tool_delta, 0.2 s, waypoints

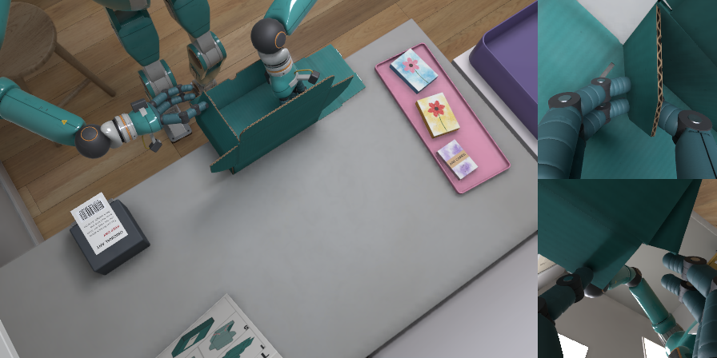R -153 1018 497, 87 13 48, -46 58 67, 67, tips 0 -42 145, 12 41 146, -12 42 146. L 82 1107 509, 30 90 -31, -32 -21 -92, 0, tips 0 10 145, 12 -4 144, -12 -4 143. Base. Camera 1948, 1 96 29, 100 -1 0

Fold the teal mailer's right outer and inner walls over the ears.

R510499512494508479500t500499500i500500500m500500500 L490494517501498500500t500475487i500514493m500517493 B500500500
